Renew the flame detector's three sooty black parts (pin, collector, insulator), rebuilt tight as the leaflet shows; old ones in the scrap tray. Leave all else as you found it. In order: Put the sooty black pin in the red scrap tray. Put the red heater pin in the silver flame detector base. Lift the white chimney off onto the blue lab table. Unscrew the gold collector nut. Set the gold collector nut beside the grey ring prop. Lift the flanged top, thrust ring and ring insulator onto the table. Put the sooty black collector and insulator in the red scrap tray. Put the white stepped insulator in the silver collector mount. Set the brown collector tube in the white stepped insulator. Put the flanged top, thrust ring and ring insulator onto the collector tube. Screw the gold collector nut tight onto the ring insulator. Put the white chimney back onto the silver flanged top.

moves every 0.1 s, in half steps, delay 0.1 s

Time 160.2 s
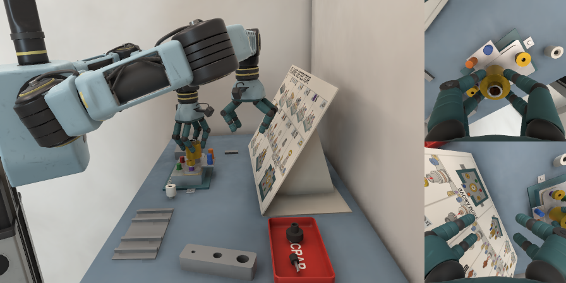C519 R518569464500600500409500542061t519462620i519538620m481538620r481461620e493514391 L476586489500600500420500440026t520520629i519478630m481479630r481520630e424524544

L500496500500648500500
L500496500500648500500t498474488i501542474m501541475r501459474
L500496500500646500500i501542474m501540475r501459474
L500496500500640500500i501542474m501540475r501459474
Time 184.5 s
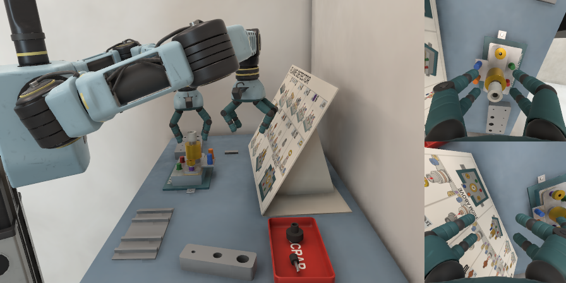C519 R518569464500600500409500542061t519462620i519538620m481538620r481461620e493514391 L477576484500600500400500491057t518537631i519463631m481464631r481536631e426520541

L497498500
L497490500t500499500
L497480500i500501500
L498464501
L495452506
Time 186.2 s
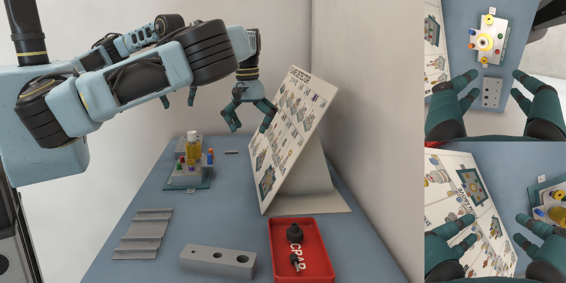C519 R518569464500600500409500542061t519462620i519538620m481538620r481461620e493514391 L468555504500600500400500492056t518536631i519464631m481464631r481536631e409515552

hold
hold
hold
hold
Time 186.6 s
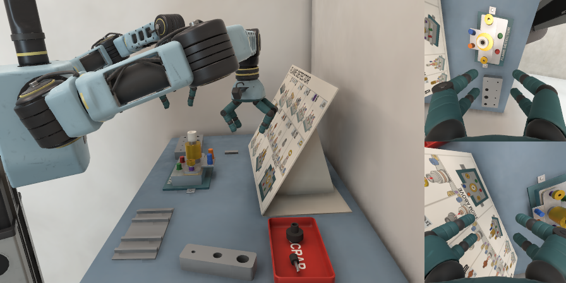C519 R518569464500600500409500542061t519462620i519538620m481538620r481461620e493514391 L468555504500600500400500491056t518536631i519464631m481464631r481536631e409515552

hold
hold
hold
hold
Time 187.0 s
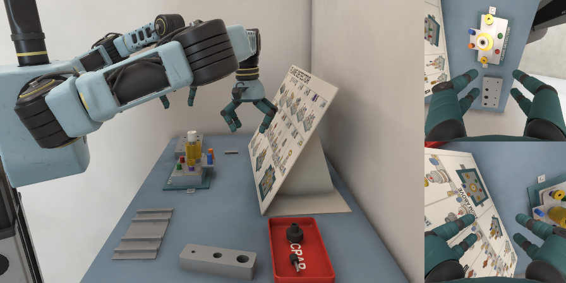C519 R518569464500600500409500542061t519462620i519538620m481538620r481461620e493514391 L468555504500600500400500491056t518536631i519464631m481464631r481536631e409515552

done
